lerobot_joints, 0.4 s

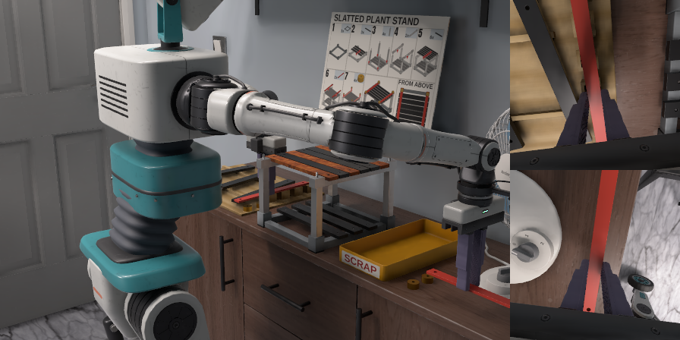R joints 85 73 -100 78 -88 76 -90, 445 -528 63, -1 0 -100, -100 -9 1, 21. L joints 89 48 -108 100 -94 71 -121, 461 246 47, 0 -1 -100, 13 -99 1, 21. Torso joints 388. Base. Camera -528 -1361 642, 49 83 -27, 86 -51 -2
{"right_j1.pos": 84.6, "right_j2.pos": 73.4, "right_j3.pos": -99.7, "right_j4.pos": 78.3, "right_j5.pos": -88.4, "right_j6.pos": 75.7, "right_j7.pos": -90.1, "right_grip.pos": 16, "left_j1.pos": 89.1, "left_j2.pos": 48.2, "left_j3.pos": -108.3, "left_j4.pos": 99.6, "left_j5.pos": -93.7, "left_j6.pos": 71.1, "left_j7.pos": -120.6, "left_grip.pos": 16, "t1.pos": 387.6, "forward.pos": 0.0, "left.pos": 0.0, "turn_left.pos": 0.0}

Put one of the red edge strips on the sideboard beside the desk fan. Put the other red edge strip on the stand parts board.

{"right_j1.pos": 80.6, "right_j2.pos": 71.2, "right_j3.pos": -102.4, "right_j4.pos": 75.7, "right_j5.pos": -87.7, "right_j6.pos": 68.8, "right_j7.pos": -90.5, "right_grip.pos": 0, "left_j1.pos": 89.2, "left_j2.pos": 48.2, "left_j3.pos": -108.3, "left_j4.pos": 99.7, "left_j5.pos": -93.6, "left_j6.pos": 71.2, "left_j7.pos": -120.6, "left_grip.pos": 0, "t1.pos": 386.6, "forward.pos": 0.0, "left.pos": 0.0, "turn_left.pos": 0.0}
